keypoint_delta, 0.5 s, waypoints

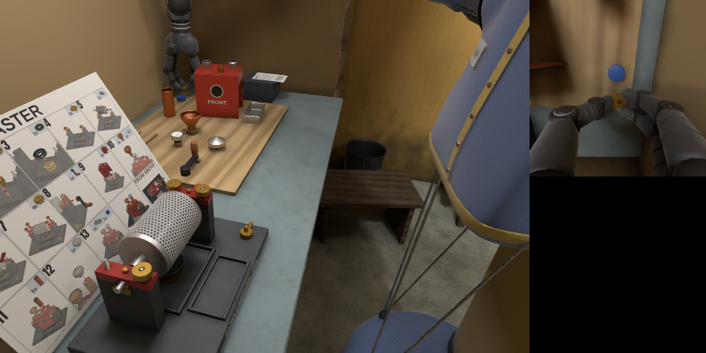R -269 437 1256, -2 100 1, -96 -3 27, 12, tips 0 -18 176, 15 16 178, -15 16 178. Camera 1293, 1 55 84, 100 -3 0

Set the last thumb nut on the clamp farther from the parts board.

R501407490487501503510501494t500508497i500495499m500494498
